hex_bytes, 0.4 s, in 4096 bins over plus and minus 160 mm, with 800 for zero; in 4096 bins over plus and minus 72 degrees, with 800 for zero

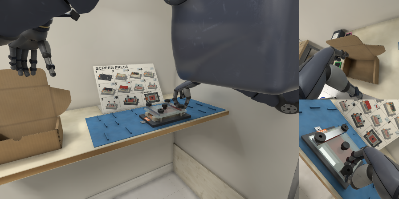R 151 231 695, 0 100 0, -74 0 67, 19, tips 11 30 124, 25 65 125, 6 64 124, -10 43 56, -22 42 51. L -343 34 471, 0 100 0, 90 0 -44, 96, tips 15 12 123, 21 -106 124, 4 -106 125, -13 -107 122, -28 -104 102. Camera 301, -1 27 96, 100 3 0

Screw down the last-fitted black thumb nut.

8018007F68007F8952F5780E8007FF8008008008008008008008008008008008007FF800800800800800000800800800800800800800800800800800800800800800
